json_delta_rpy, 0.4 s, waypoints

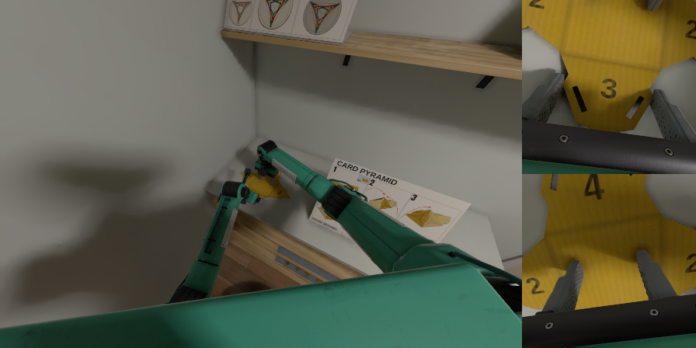R 707 -106 20, 0 0 -100, -64 -77 0, 60. L 617 -29 21, 42 -36 -83, -65 -76 1, 96. Base. Head -7 49. Camera 136 -10 735, 65 -8 -76, -12 -99 0

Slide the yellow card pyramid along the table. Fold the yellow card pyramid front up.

{"right": {"position": {"x": -77.1, "y": 31.3, "z": 1.7}, "rotation": {"roll": 0.1, "pitch": 0.5, "yaw": 4.1}}, "left": {"position": {"x": -81.9, "y": 24.1, "z": 0.0}, "rotation": {"roll": 0.0, "pitch": 0.0, "yaw": 4.2}, "grip": 0.85}, "base": {"forward": 0.1, "left": -0.1, "turn_left": 0.0}, "head": {"pan": 0.1, "tilt": 0.0}}
